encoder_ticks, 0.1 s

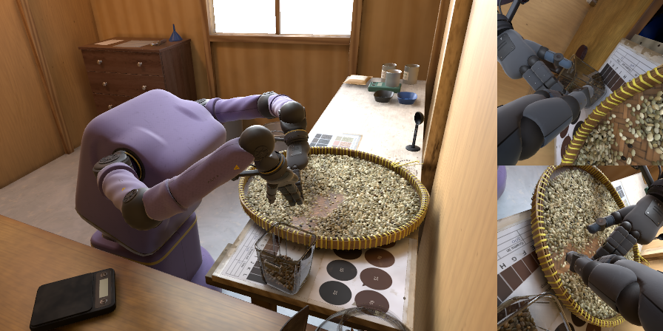R joints 126 40 -68 70 98 -93 -65, 714 -280 145, 36 -25 -90, 0 96 -27, 23, tips 62 75 74, 26 113 100, 7 113 100. L joints 129 -1 -82 60 95 -58 -23, 701 -121 116, 34 -2 -94, -16 98 -8, 23, tips 63 -75 73, 26 -113 100, 7 -113 100. Torso joints 41. Camera 932 -944 649, -37 80 -48, 92 40 -5
3486,2501,1270,2846,3166,990,1307,23,62,75,74,26,113,100,7,113,100,3514,2033,1116,2730,3124,1386,1785,23,63,-75,73,26,-113,100,7,-113,100,41

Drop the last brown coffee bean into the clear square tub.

3494,2505,1271,2829,3166,978,1274,26,62,75,74,26,119,95,7,113,100,3531,2019,1088,2726,3134,1424,1814,26,63,-75,73,26,-119,95,7,-114,100,41
